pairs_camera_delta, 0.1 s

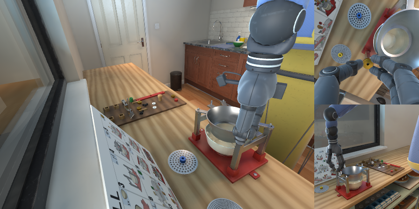R 229 80 399, 7 87 49, 63 -42 66, 15, tips 0 -19 176, 15 19 178, -15 17 177. Base. Camera 455, -6 -87 -49

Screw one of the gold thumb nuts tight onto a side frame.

position x=-1 y=-1 z=+1 rotation rx=+1.7 ry=+23.1 rz=+12.9 grip=-15 thumb thumb_x=+0 thumb_y=+9 thumb_z=-3 index index_x=+0 index_y=-9 index_z=-3 middle middle_x=+0 middle_y=-7 middle_z=-3 | base forward=+0 left=+0 turn_left=+0.0
